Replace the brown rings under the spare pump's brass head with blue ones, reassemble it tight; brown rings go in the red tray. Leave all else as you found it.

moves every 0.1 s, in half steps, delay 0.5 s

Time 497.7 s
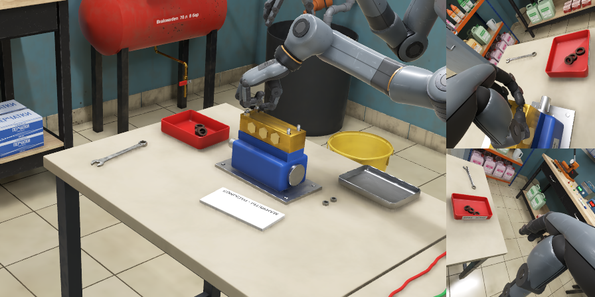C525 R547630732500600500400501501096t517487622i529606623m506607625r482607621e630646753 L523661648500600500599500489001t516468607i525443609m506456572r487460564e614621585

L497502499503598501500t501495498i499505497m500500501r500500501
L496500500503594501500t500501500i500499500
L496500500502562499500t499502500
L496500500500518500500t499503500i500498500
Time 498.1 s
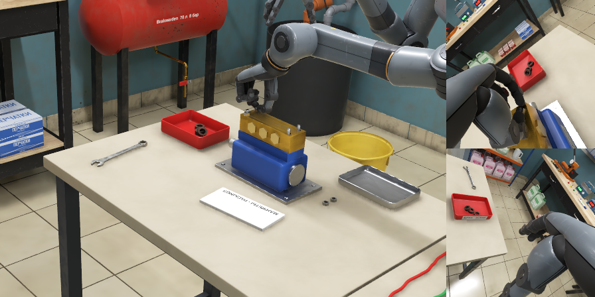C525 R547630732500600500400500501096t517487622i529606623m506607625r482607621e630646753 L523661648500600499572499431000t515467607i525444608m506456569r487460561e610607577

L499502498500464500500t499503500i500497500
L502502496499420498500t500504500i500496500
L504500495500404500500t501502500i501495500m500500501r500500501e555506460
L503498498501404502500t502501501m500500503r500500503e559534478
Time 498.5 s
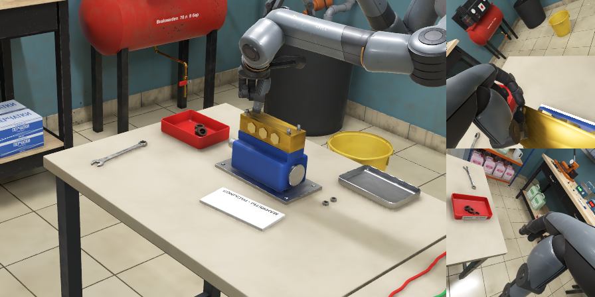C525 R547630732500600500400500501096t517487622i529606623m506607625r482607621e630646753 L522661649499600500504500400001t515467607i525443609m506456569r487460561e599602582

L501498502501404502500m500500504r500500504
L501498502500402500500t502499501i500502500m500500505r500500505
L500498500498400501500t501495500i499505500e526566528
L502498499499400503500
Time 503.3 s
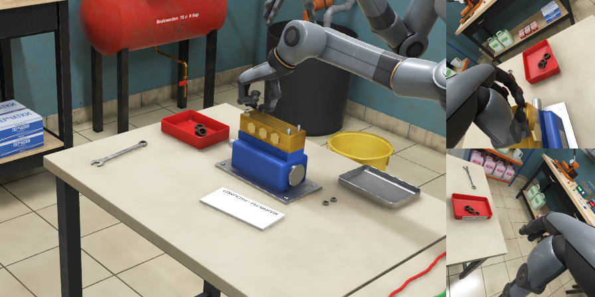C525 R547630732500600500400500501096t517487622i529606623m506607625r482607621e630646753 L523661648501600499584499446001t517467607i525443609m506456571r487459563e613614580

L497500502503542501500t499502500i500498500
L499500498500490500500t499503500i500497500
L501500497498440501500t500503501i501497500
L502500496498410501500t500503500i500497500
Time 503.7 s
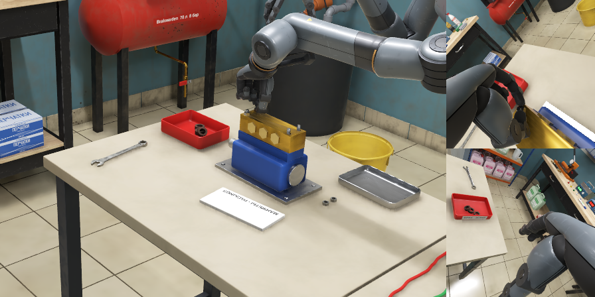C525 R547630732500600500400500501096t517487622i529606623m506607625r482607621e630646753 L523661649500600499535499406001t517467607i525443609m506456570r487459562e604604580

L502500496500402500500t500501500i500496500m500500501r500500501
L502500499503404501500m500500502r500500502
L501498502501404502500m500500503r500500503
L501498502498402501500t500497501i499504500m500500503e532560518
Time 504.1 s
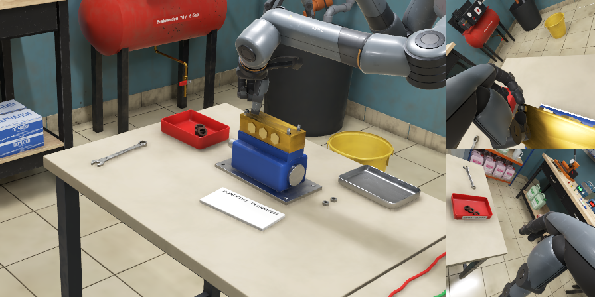C525 R546630732501600500400501501096t517487622i529606623m506607625r482607621e630646753 L522661648500600499512499401005t517470607i525441609m506456571r487459563e599604584

L500498500498400501500t500496501
L502500499499398503500
L502500499499398503500t500497500i499505500
L502500499498412501500t500498500
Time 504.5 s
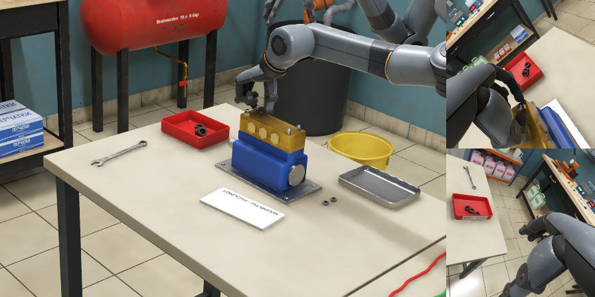C525 R547630732501600500400501501096t517487622i529606623m506607625r482607621e630646753 L523661647501600499574499432008t517471607i525437609m506456572r487459564e609605576

L500500500497452499500t501501499i500501499
L500500500497500499500t502494496i500507495m500500498r500500499
L500502500500552500500t503486493i499513491m500500497r500500497e510470459
L499502498500588500500t503483492i499516490
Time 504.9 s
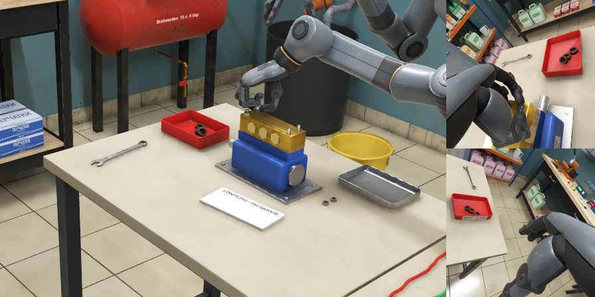C525 R547630732501600500400501501096t517487622i529606623m506607625r482607621e630646753 L523661648500600500600500500003t517468608i525441609m506456574r487459566e614619583

L497502499500600500500m500500497r500500497
L497502499500602500500t503482491i499518489m500500497r500500497
L498502501500600500500m500500497
L497502499500596500500m500500497r500500497
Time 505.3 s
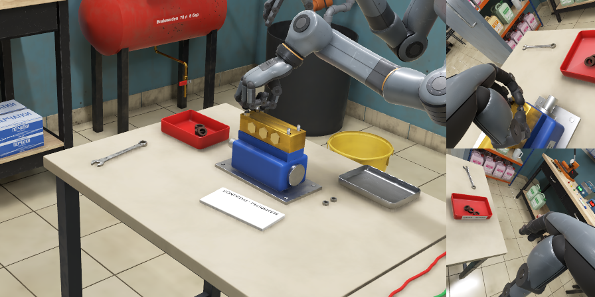C525 R546630732501600500400501501096t517487622i529606623m506607625r482607621e630646753 L523661648500600500596500527002t517468607i525442608m506456574r487459566e612625591

L497504499500596500500m500500497
L496504498500596500500t504487494i499513492m500500498
L497504499500598500500t501496498i500504498m500500501r500500501
L496502500502590499500t500501500i500499500m500500502
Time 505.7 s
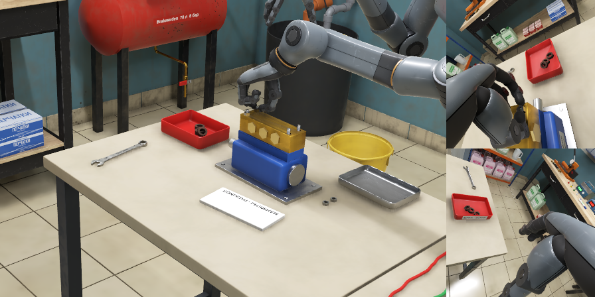C525 R547630732500600500400500501096t517487622i529606623m506607625r482607621e630646753 L523661648500600500587500450001t516467607i525442609m506456570r487459562e613613579

L496502500502556499500t499502500
L496502500500522500500t499503500i500498500
Lt499503500i500497500
L503498501500502500500t500504500i500495500
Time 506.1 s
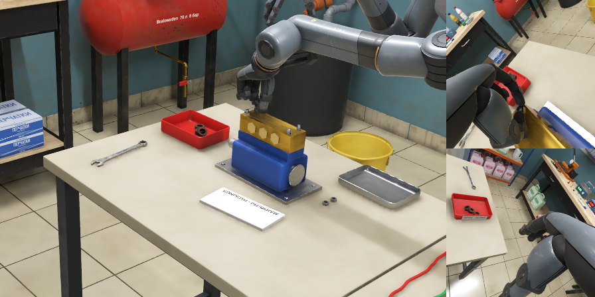C525 R547630732500600500400500501096t517487622i529606623m506607625r482607621e630646753 L523661649500600499533499406001t516467607i525443609m506456567r487459559e605602578

Lt500502500
L500500500t501501500i500497500m500500503r500500503
L500500500500490500500m500500505r500500504
L499500498499454498500t502500501m500500505r500500505
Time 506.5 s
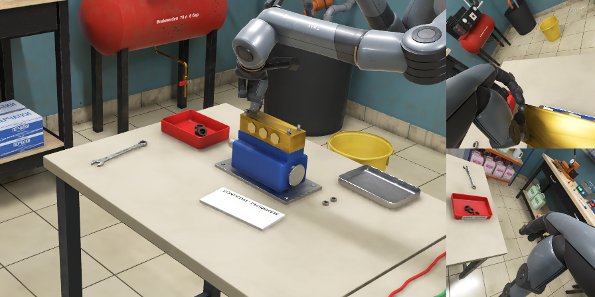C525 R546630732501600500400501501096t517487622i529606623m506607625r482607621e630646753 L522661649500600500499500400004t515469607i525441609m506456569r487459561e597602584

L500500496497418499500
L504500495500404500500m500500502e561514461
L504500500501402502500e561538477
L503500501501402502500t500499500
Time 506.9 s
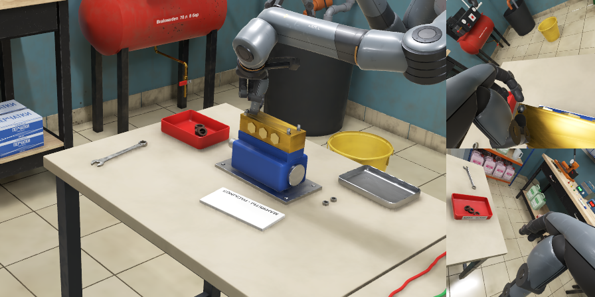C525 R546630732501600500400501501096t517487622i529606623m506607625r482607621e630646753 L522661649500600500499500400009t515472607i525436609m506456570r487459562e597602584

L500498500501404502500t500498500i500502500
L500498500498402501500t500495500i499505500e528566530
L502500499498398501500
L502500499499396503500i499505500
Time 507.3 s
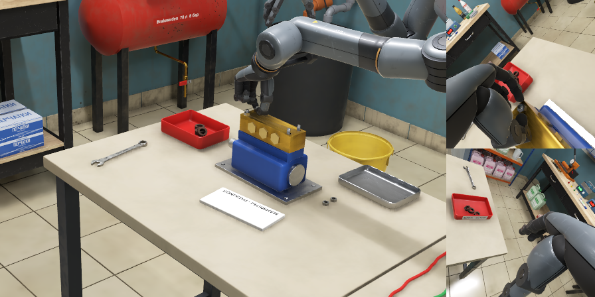C525 R547630732501600500400501501096t517487622i529606623m506607625r482607621e630646753 L522661648501600499555499416009t517472608i525436609m506456574r487459566e605603578

L503500501498402501500t500501500i499505500
L503500501498436501500t500503500i499505500
Lt501499498i500503498
L500502500497532499500t501491496i499508494m500500498r500500498e502480473
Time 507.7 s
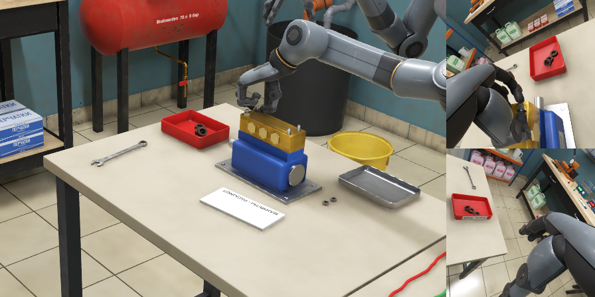C525 R546630732501600500400501501096t517487622i529606623m506607625r482607621e630646753 L523661648501600500596499473005t517469608i525439609m506456575r487459566e614614580

L500500500499578498500t502484492i499514490m500500497r500500497
L499500498500598500500t503482492i499515489
L499500498500602500500t503482492i499518488m500500497r500500497
L499502498500602500500m500500497r500500497
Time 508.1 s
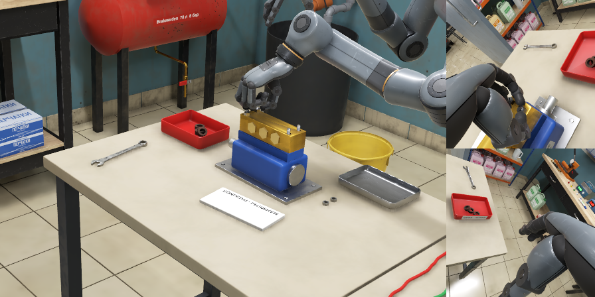C525 R546630732501600500400501501096t517487622i529606623m506607625r482607621e630646753 L523661648500600501596500530003t517469608i525444610m506456575r487459566e612626591

L497502499502602499500m500500497
L497502499502600499500m500500497r500500497
L497504499501598502500t503485492i499516489
L497502499501598502500t501493497i500507496m500500499r500500499
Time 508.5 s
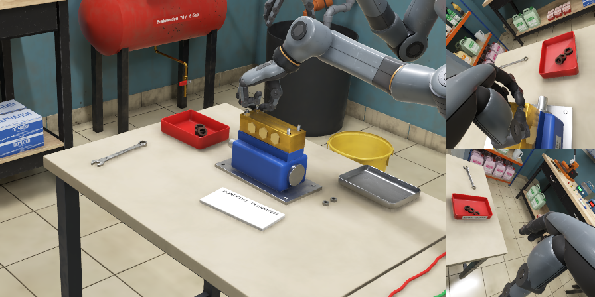C525 R547630732500600500400500501096t517487622i529606623m506607625r482607621e630646753 L523661648501600499597499475000t517467607i525443609m506456572r487459563e614619583

L497502499502598499500t500501500i500499500m500500502r500500502
L497502502502570499500
Lt500503500i500498500
L499502498500474500500t499503500i500497500
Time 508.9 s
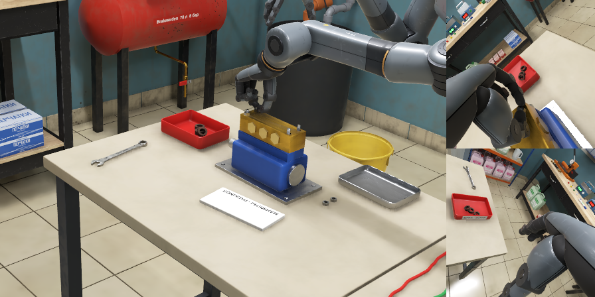C525 R547630732500600500400500501096t517487622i529606623m506607625r482607621e630646753 L523661648501600499554499416000t517467607i525443610m506456568r487459560e608605577

L502500496500426500500t500505501i501495500
L502498496500406500500i501494500m500500502r500500503
L503498498500404500500t500501500m500500504r500501504e557528475
L502500499500402500500m500500504e555554495
